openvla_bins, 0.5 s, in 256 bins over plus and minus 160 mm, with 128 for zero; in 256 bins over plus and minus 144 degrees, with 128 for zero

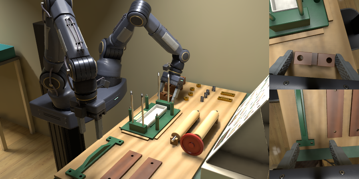R -145 141 958, 4 91 41, 84 19 -50, 61. L 160 40 1465, -32 94 12, -64 -30 71, 86. Base. Camera 691, -5 -91 -42

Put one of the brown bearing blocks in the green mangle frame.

128 128 128 128 128 128 141 128 128 128 128 128 128 138 128 128 128
